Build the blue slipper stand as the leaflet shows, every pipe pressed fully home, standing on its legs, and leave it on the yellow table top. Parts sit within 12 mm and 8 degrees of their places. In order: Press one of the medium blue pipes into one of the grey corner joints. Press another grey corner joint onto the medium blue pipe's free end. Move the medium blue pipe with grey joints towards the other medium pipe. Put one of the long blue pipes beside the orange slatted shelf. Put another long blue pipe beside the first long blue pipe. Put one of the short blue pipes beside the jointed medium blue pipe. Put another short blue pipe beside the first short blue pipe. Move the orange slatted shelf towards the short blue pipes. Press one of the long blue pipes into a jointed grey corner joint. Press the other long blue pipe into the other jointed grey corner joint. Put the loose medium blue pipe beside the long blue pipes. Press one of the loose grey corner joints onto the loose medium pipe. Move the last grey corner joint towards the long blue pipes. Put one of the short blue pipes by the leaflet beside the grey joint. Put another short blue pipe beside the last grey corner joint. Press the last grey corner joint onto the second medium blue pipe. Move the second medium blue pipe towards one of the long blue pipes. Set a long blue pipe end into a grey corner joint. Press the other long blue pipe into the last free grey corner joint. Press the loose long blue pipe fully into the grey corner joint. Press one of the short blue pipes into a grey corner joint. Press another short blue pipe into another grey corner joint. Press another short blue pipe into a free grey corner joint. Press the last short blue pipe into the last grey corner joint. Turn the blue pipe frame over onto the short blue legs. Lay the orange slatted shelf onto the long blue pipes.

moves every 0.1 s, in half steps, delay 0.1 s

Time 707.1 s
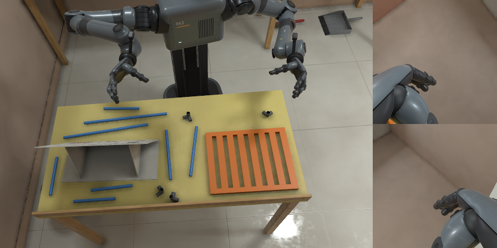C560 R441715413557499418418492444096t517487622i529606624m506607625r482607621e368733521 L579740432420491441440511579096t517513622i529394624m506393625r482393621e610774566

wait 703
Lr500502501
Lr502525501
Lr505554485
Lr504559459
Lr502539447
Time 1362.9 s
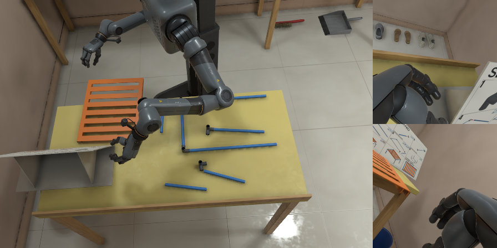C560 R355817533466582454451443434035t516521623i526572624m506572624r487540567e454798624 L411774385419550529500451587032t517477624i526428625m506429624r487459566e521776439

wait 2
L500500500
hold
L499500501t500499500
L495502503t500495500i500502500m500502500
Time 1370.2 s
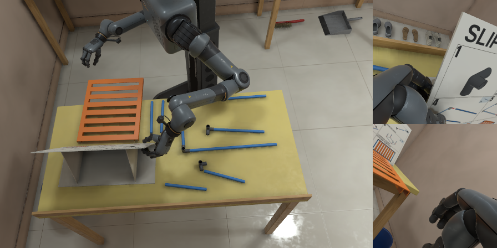C560 R355817533466582454451443434035t516521623i526572624m506572624r487540567e454798624 L443783391418550529500451587027t516475624i525432625m506432625r487460562e541777463

hold
Lr500500503
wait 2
L503498500
L507496498
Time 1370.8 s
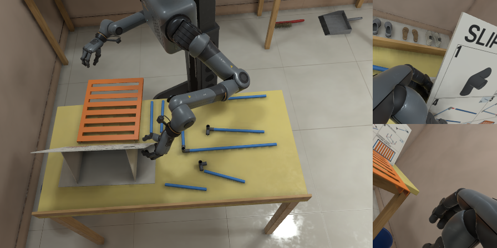C560 R355817533466582454451443434035t516521623i526572624m506572624r487540567e454798624 L443783391418550529500451587034t516479624i526428625m506428625r487460567e541777463

L514492496
L524486492
L531480490
L536476487
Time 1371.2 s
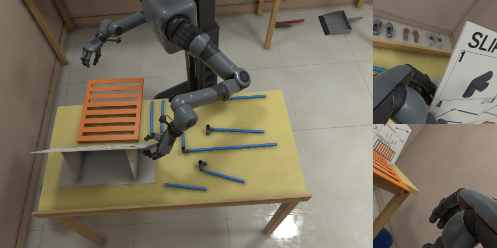C560 R355817533466582454451443434035t516521623i526572624m506572624r487540567e454798624 L446781390418550529500451587034t516479624i526428625m506428625r487460567e543776464

L540476485
L540476485
L538476488
L532478488
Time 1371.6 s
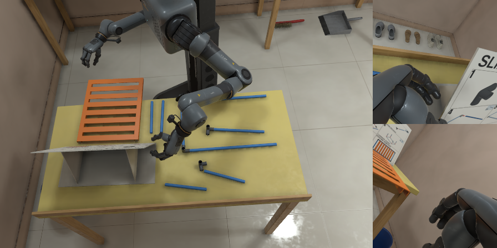C560 R355817533466582454451443434035t516521623i526572624m506572624r487540567e454798624 L455776387418550529500451587035t516479624i526428625m506428625r487460567e544775464

L525484490
L517490493
L510494498
hold
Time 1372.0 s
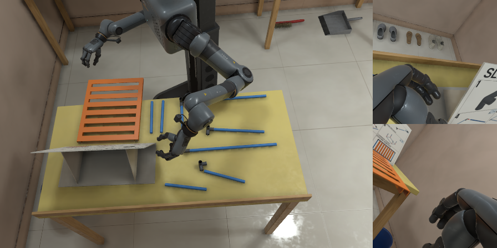C560 R355817533466582454451443434035t516521623i526572624m506572624r487540567e454798624 L460773385418550529500451587035t516479624i526428625m506428625r487460567e545774464

L501500499
hold
hold
hold
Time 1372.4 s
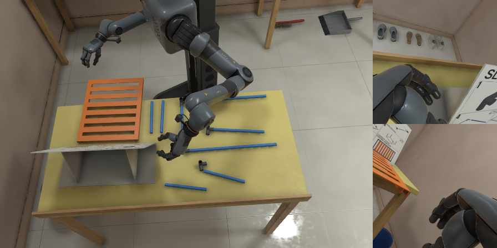C560 R355817533466582454451443434035t516521623i526572624m506572624r487540567e454798624 L460773385419550529500451587035t516479624i526428625m506428625r487460567e545774464

B499500500
B493500500
B481500500
B466500500
L509496505500500503500 B454500501
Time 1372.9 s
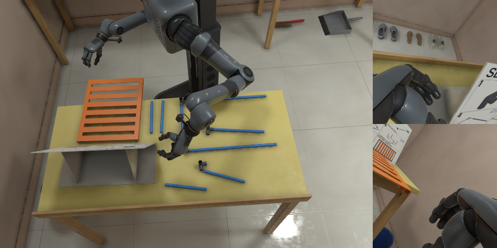C560 R359817536466582454450443434035t516521623i526572624m506572624r487540567e461798628 L463773387419551529500451587035t516479624i526428625m506428625r487460567e551774467

B446500502
B441500502
B438500501
B440500501
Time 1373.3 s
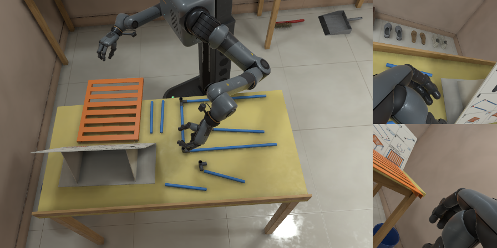C560 R381817546466582454451443434035t516521623i526572624m506572624r487540567e483798639 L486772398418550529501451587035t516479624i526428625m506428625r487460567e574774479

B445500501
B454500500
B466500500
B479500500
